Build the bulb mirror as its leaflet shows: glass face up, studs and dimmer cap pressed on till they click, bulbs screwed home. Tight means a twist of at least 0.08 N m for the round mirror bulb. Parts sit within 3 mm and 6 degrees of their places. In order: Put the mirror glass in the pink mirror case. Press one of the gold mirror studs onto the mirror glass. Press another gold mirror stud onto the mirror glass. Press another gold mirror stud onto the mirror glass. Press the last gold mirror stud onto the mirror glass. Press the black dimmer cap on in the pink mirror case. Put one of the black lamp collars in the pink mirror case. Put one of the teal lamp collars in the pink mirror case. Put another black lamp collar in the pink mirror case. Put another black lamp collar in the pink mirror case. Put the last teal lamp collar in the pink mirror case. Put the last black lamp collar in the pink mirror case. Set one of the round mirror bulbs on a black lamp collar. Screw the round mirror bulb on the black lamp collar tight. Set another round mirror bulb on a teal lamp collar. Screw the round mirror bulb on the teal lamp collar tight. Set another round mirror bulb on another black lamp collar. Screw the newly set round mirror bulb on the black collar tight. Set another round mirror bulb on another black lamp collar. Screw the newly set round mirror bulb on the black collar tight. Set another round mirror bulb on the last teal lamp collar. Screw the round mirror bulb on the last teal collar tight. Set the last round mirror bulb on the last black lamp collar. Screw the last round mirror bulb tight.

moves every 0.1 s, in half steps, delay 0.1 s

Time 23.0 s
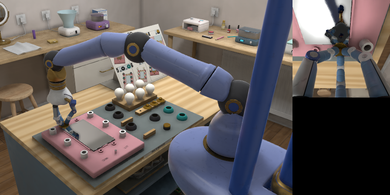C528 R418659500499600500404499471008t500486646i508505647m488505647e488579481

hold
R489504506500500498500t500515492i481489487m520489487
Rt500507497i491495495m510495495
Rt500499500i501500500m501500500
R489502506t500499500m499501500
Rt500498500i501501500m499501500
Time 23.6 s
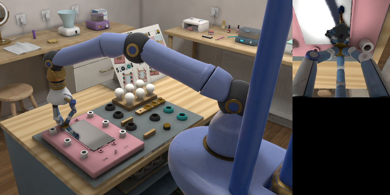C528 R418659501500600500404500472011t500485647i510506647m487506647e488580481

R489500506t500498499i501501499m498501499
R489482506t500496500i502502499m497502500
R493464507t500492500i510506499m493505500
R515454520498496500500t500494500i510505500
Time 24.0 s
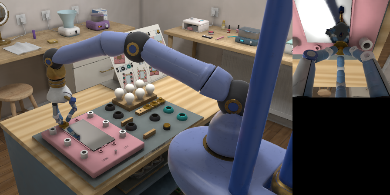C528 R418656501500600500404500472016t500481646i511507647m485507647e488579481

R542456536498492500500t500497500i507504500
R565468550500492498500i503501500m498502500
R578482556500490498500
R583492559498488498500
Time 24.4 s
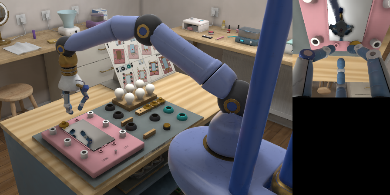C528 R432648510499600500406500465030t500477647i520512646m480511647e499563486

R585496561498488498500
R583500559500486498500
R583500559500486498500
R585500561500486498500
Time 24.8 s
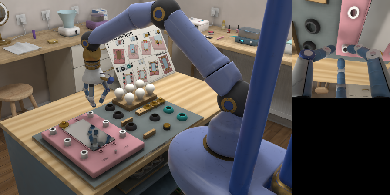C528 R452647523499600500410499456030t500477647i520511646m480512647e512553492

R585502561500486498500
R583502559500484498500
R583502559500484498500
R585502561498486498500
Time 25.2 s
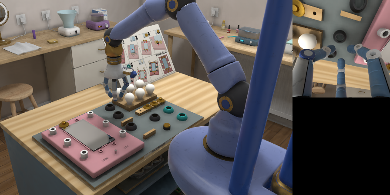C528 R472647536500600500416500445030t500477647i520511646m480512647e523548497

R585502561498486500500
R585502561500486500500
R585502561500486498500
R585504561500486498500
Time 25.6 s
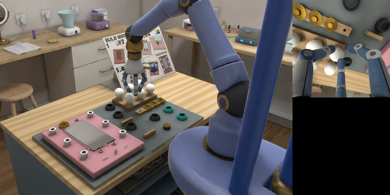C528 R489647547500600500422500438030t500477647i520511646m480512647e532546501

R583510561500488500500
R580518558500488500500
R573524553500490500500
R558534543500492500500
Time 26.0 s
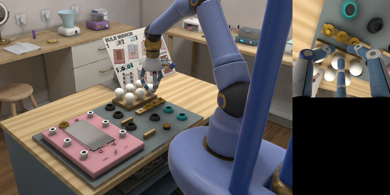C528 R508650559500600500428500430030t500477647i520511646m480512647e541547506

R542544532500494500500
R522542521
R506536511
R499520506
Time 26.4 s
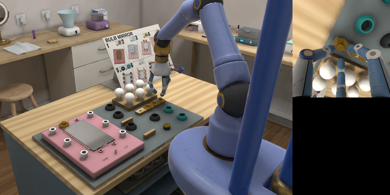C528 R516659564500600499431499428030t500477647i520511646m480512647e545552512

R499508504
R499502504500498500500
hold
hold
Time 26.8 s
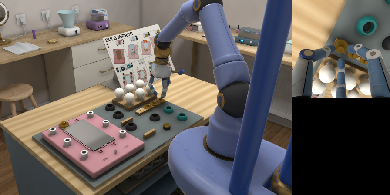C528 R516659564500600500431500427030t500477647i520511646m480512647e545552512

hold
hold
R497502507
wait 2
R497520505t500503500i498499500m503498500
R497534505t500505500i496498500m505497500
R497530505t500505500
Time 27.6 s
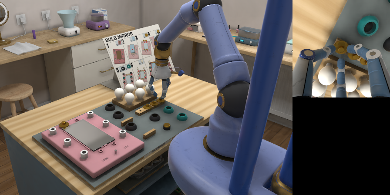C528 R516662564500600500431500427028t500478647i519511646m481511647e545553513

R497518505t500505500i496498500m505497499
R497508505t500505500i496498500m505497499
Rt500505500i496498500m505497500
Rt500505500i496497500m504498500
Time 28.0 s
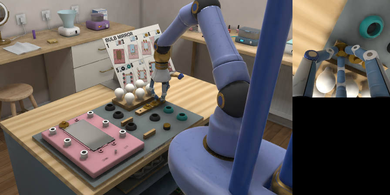C528 R516665564500600500431500427016t500485647i515509647m487508646e544555514

Rt500505500i496497500m504498500
Rt500500499i500499500m505497500
Rm503498499
Rt500508496i491495495m508496495
Rt500515493i483491490m514492490
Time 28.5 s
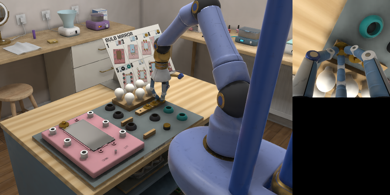C528 R516665564500600500431500427011t500486646i514507647m490505647e544555514

R499498504t500519491i478488486m519489487
R497488505t500515493i482489489m516491490
R496472501
R493462495500498500500m516490489
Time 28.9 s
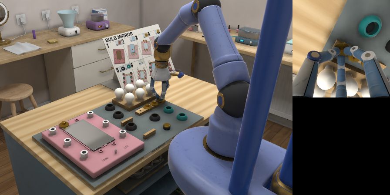C528 R516662564500600500431500427008t500488646i512508646m491506646e545554514

R482458475500494498500i482488488
R468458453500492498500
R456466432500492500500t500515492i480487487m518489488
R451478421498490500500t500516491m518489487
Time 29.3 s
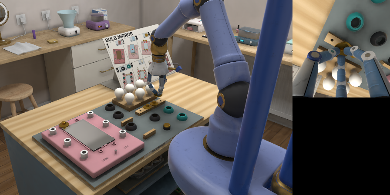C528 R510652553500600501435501424008t500488646i512508646m491506646e544545504

R448490415498488500500
R448496415498486500500
R448498415498486500500
R447502413498486500500
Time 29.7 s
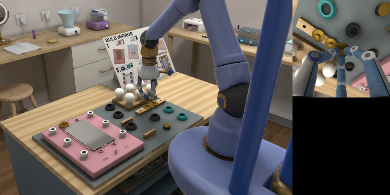C528 R499650534500600501443501418008t500488646i512508646m491505646e540539495

R447502413498486500500
R448502415498486500500
R447502413498486500500
R446500416498486500500i480486487
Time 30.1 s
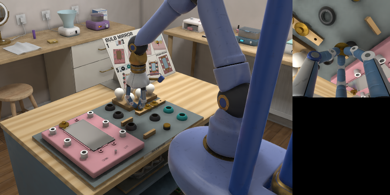C528 R490650516500600500451500413008t500488646i512508646m491505646e537536490

R445502414498484500500
R447502413498484500500
R447502413498486500500
R445502414498486500500
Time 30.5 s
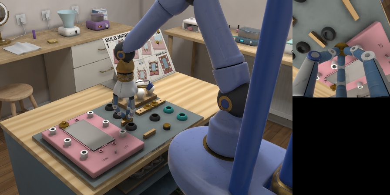C528 R479650497500600500461500408008t500488646i512508646m491505646e531535483

R445502414498488500500
R447504413498488500500
R450508415500488500500
R451510421500490500500
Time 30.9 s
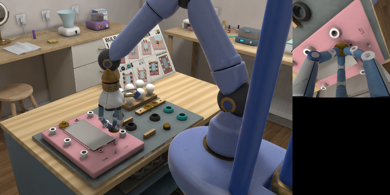C528 R468651477501600500470500405008t500488646i512508646m491505646e524536478

R456516432498492500500
R467522447498494500500
R478526467498496502500
R487526484
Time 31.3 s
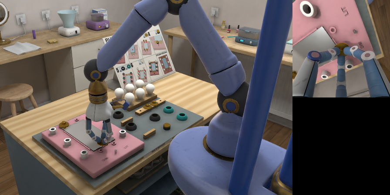C528 R461654463501600500475500403008t500488646i512508646m491505646e516539474

R493518495i480485486m518490488
hold
hold
hold
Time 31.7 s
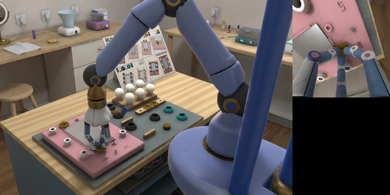C528 R460657462500600500476500403008t500488646i512507646m491505646e513541473

hold
hold
R494500499
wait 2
R496502501
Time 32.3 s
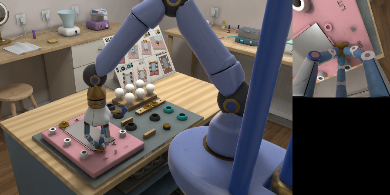C528 R460657461500600500476500403008t500488646i512507646m491505646e513541473

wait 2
R496506501
R494510499
R494512501
R496512501
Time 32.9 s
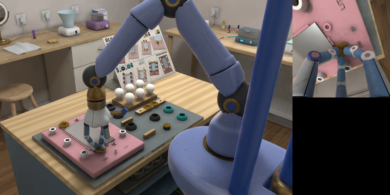C528 R459658461500600500476500403008t500488646i512507646m491505646e512542473

R496514501
R496514501
R496514503
R496518503
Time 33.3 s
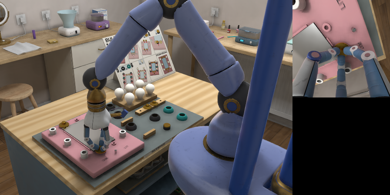C528 R459660461500600500476500403008t500488646i512507646m491506646e511543474

R496522503i480488487m519489487
R496526501
R496504503
hold
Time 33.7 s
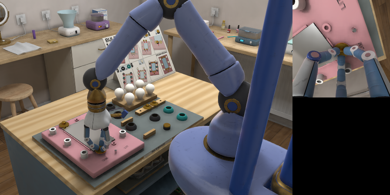C528 R459660461500600500476500403008t500488646i512507646m491505646e511543474

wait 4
R496504501t500512494i484490491m514491491
R496502501t500504498i494497497m505497497
Rt500499500i501500500m499500500
Rt500499500i501501500m499501500
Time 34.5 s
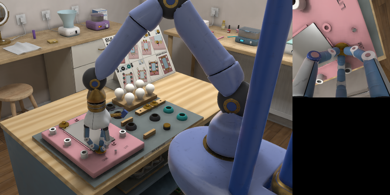C528 R459660461500600500476500403010t500487646i513508646m490506646e512543474

Rt500498500i502501500m499501500
R496500501i502501500m498501500
R496482501t500494500i505502500m494503500
R499466506t500492500i507503500m492505500
R512468535i504502500m493504500
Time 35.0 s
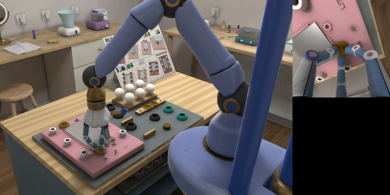C528 R459657461500600500476500403019t500483646i516510646m486508646e513542473

R526478563t500496500i502501500
R536488581
R539496591
R540500595
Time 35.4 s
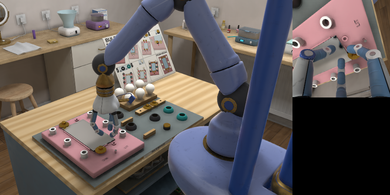C528 R466652476500600500476500403029t500477647i520511646m481511646e521538477

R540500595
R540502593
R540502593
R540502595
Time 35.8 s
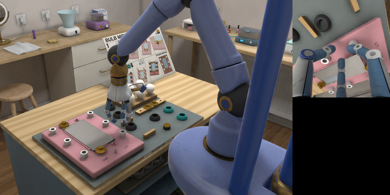C528 R477652499500600500476500403029t500477647i520511646m481511646e530537486

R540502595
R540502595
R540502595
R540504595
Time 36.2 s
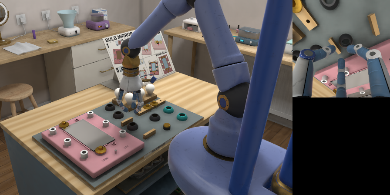C528 R487652520500600500476500403029t500477647i520511646m481511646e536539494

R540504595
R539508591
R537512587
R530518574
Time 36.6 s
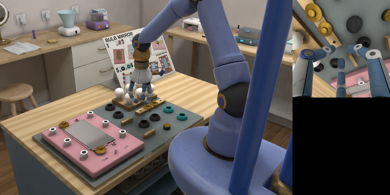C528 R496653537500600500476500403029t500477647i520511646m481511646e540543500

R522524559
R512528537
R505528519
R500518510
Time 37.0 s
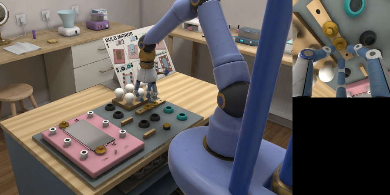C528 R500658547500600500476500403029t500477647i520511646m481511646e542548507

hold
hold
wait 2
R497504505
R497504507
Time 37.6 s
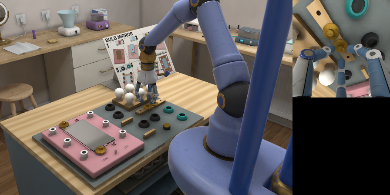C528 R501659548500600500476500403029t500477647i520511646m481511646e541549508

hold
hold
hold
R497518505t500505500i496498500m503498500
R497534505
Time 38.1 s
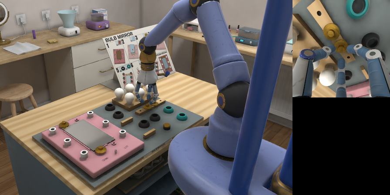C528 R501659548500600500476500403029t500477647i520511646m481511646e541549508

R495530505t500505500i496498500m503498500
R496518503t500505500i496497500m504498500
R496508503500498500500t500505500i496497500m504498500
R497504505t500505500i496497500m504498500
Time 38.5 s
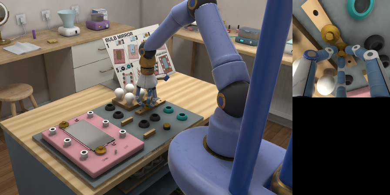C528 R501665548500600500476500403018t500484647i515509647m484509646e540552510

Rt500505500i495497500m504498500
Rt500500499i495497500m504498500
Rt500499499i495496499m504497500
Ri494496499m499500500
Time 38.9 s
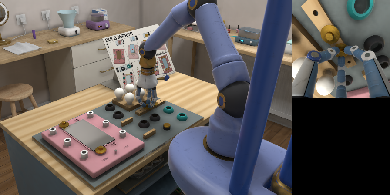C528 R501664548501600500476500403013t500486647i513508648m488507647e540552510

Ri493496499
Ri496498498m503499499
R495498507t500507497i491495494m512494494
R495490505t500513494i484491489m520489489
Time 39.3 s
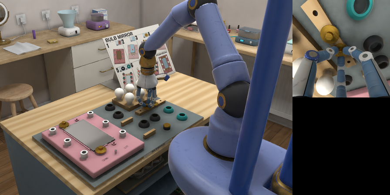C528 R501664548501600500476500403012t500485647i510506648m487507647e540552510

R492474503t500514493i482490488m519489488
R488460500t500514493i482490488m519489488
R470452491i481490488
R448452480t500514492m519488487
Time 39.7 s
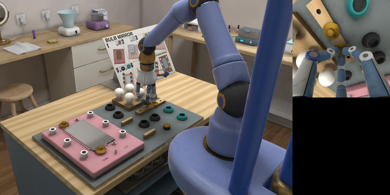C528 R499657547500600500476500403009t500486646i510505647m490506646e541548506

R426462471t500515492i481490487
R411474466
R406486461i480489487m519487487
R404494459
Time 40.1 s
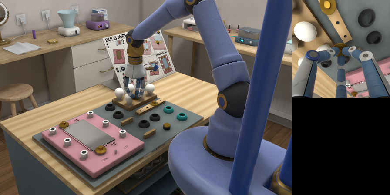C528 R483649539501600500476500403008t500487646i510505646m490506646e532548503

R404498459
R404500461
R404502459
R402504459
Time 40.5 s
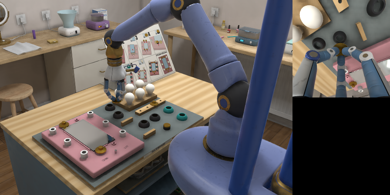C528 R463648529501600500476500403008t500486646i509505646m489506646e520553500

R402504459
R402506461
R405510463
R409516464
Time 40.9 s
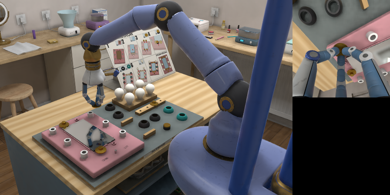C528 R443649519501600500476500403008t500486646i509505646m489506646e507563496

R422522470
R440528479
R460530490
R475528498
